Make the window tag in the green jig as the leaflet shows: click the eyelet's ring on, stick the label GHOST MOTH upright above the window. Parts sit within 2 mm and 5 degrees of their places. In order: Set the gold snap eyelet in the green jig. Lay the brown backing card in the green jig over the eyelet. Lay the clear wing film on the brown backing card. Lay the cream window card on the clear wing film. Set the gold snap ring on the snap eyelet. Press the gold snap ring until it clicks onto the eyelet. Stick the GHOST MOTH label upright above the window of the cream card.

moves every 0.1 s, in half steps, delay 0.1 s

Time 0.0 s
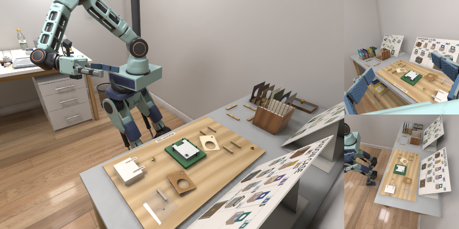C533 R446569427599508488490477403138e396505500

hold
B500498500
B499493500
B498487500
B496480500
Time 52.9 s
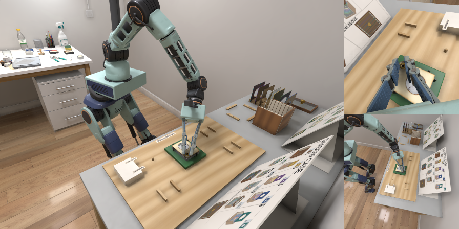C533 R525630391489567426401501515016e476515447

R500502500500500500510
R500502500500500500508
hold
hold
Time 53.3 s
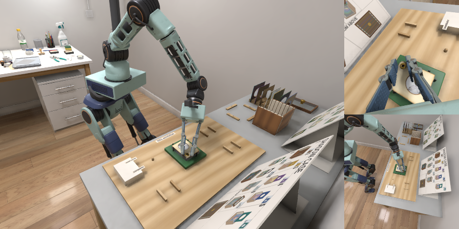C533 R525630391489567426401501515024e476515446

R500494500
R500488500
R500486500
hold
hold
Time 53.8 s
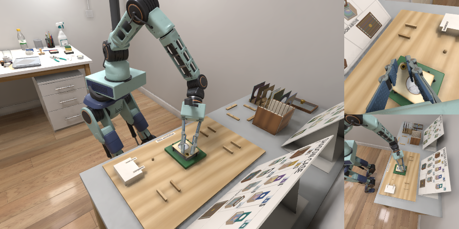C533 R525628391489567426401501515024e475514447

hold
R500500500500500500486
hold
hold
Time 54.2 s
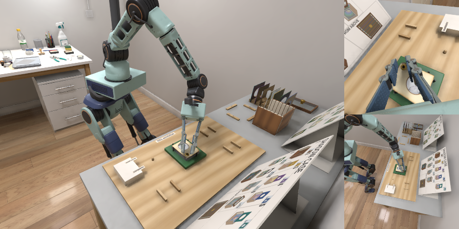C533 R525628391489567426401501515014e475514447

hold
R500502502498500500500
R500506504494500500500
R500508506492500503500
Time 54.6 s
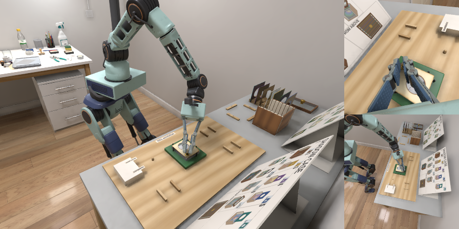C533 R525628391489565425401501515010e476514447

R500510502
R500508500
hold
hold
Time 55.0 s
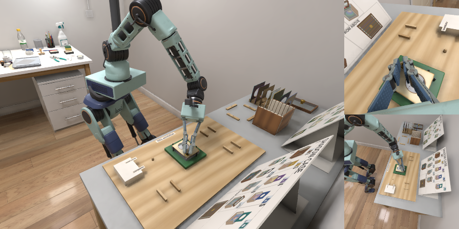C533 R525629392489563423401501515010e478516448

hold
R500512498
R500518496
R500520496
R500522496
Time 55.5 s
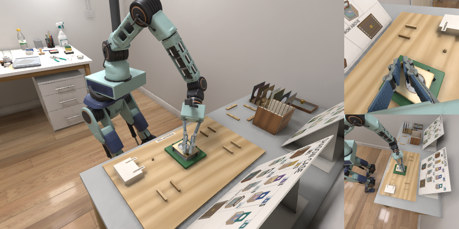C533 R525629392489563423401501515010e479516447

hold
R500518496
R500510498
R500504498
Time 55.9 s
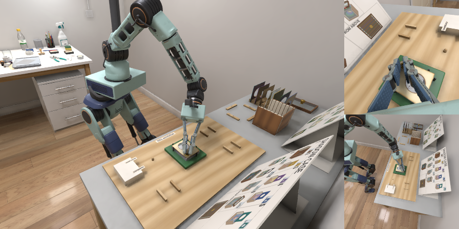C533 R525630392488562423401501515010e479516448

R500502498
hold
hold
R490488499500504500526
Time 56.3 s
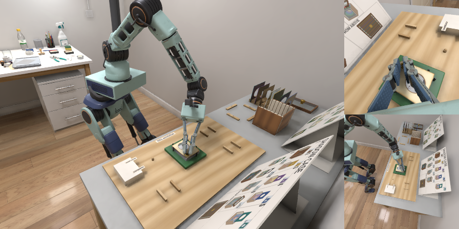C533 R525629392488563423401500515010e478516448

R476476496500510500500
R445474490500522500500
R419480486500532500500
R405488483500538500500e471490488
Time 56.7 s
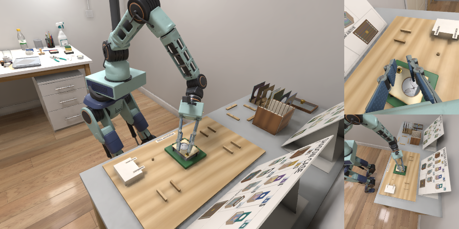C533 R517625390480563425404501527036e474512448

R403494483500540500500e473496482
R401502483500540500500
R403506483500540500500
R405512483500540500500
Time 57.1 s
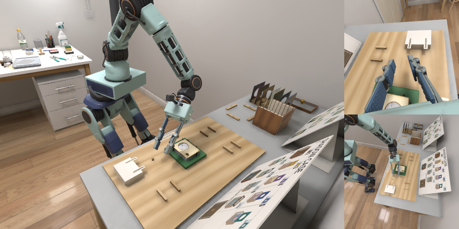C533 R495624386460563434415501553036e469511445

R407516482500538500500
R421520485502532502500
R445518490502522500500
R472512494500512500500
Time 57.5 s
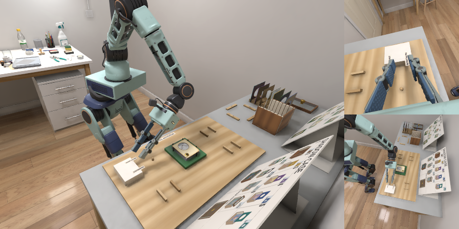C533 R477628383444564447432501573036e465514440

R490504499
hold
hold
R502508500500500500488
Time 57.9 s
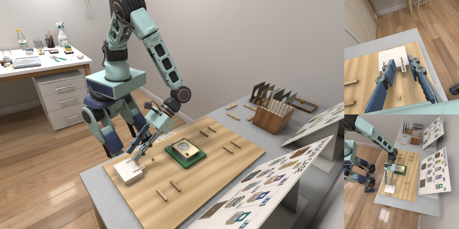C533 R475629383443564449434501575036e465514440

R502516500
R502516498
R502510498
R500506500
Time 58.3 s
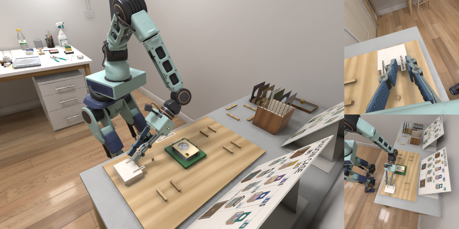C533 R475631382443564449434501575024e466516439

R500504500
Re496504494
hold
hold
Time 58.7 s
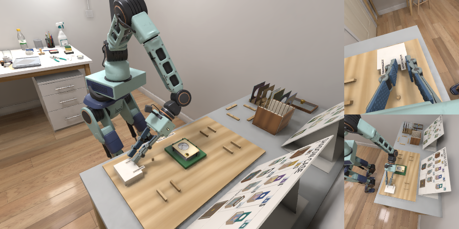C533 R475632382443564449434501575024e465517438

hold
R500500500500500500486
hold
hold
